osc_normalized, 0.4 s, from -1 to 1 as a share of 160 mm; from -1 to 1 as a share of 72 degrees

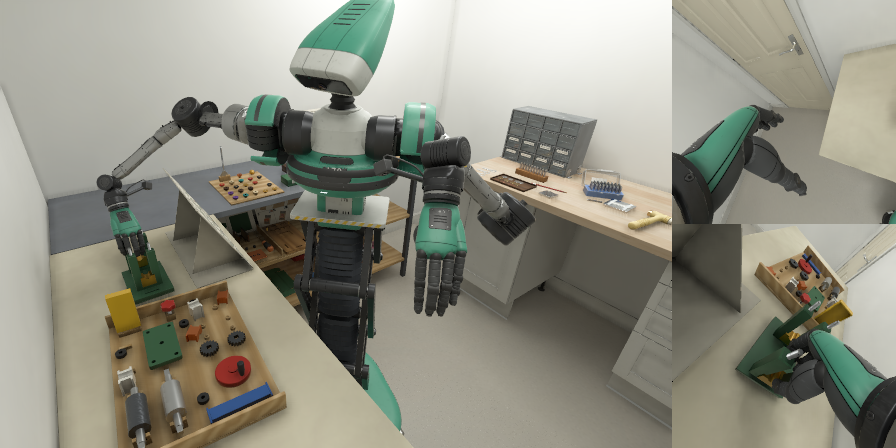R 121 -640 955, -4 -5 -100, 64 77 -6, 26, tips 14 27 124, 21 67 126, 4 67 125, -13 65 121, -27 64 109. L 495 226 1234, 0 0 -100, -100 0 0, 96, tips 15 12 123, 21 -106 124, 4 -106 125, -13 -107 122, -28 -104 102. Base. Camera 1030 172 1631, -86 -15 -48, -19 98 2

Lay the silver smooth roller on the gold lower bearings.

[0.001, -0.001, 0.289, 0.000, -0.001, -0.005, 0.14, 0.005, -0.048, 0.000, 0.000, 0.037, 0.000, 0.000, 0.040, 0.000, 0.000, 0.059, 0.000, 0.000, 0.074, 0.000, 0.000, 0.000, 0.000, 0.000, 0.000, 0.000, -1.00, 0.000, 0.000, 0.000, 0.000, 0.000, 0.000, 0.000, 0.000, 0.000, 0.000, 0.000, 0.000, 0.000, 0.000, 0.000, 0.000, 0.000, 0.000]
